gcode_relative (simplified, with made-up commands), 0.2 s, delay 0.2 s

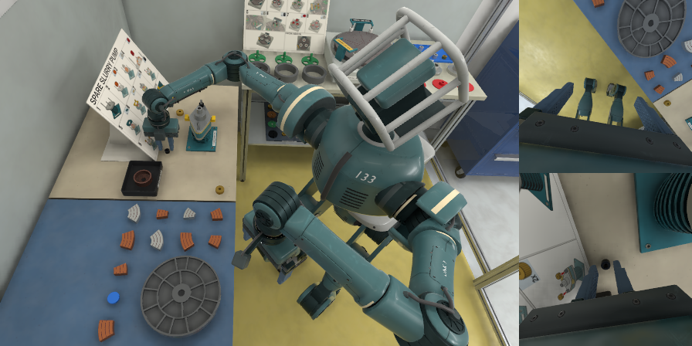R 377 -540 30, -1 0 -100, -81 58 1, 29. L 413 56 247, 0 0 -100, 0 -100 0, 110. Base. Camera 627 235 889, -42 -45 -79, -79 61 8

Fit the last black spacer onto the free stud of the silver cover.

T1 G91 G1 X0.5 Y0.1 Z-4.1 A0.0 B0.0 C0.0 S0.0
